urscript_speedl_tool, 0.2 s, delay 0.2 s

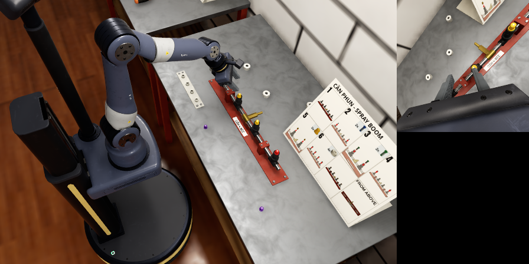R 144 966 853, 52 85 9, -11 17 -98, 46. Base. Camera 1130, 0 84 54, 100 0 0

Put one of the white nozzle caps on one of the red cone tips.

speedl(in_tool([-0.179, -0.107, -0.006, -0.22, -0.49, 1.68]), a=5)
rq_move(149)
set_base([0.000, 0.000, 0.00])
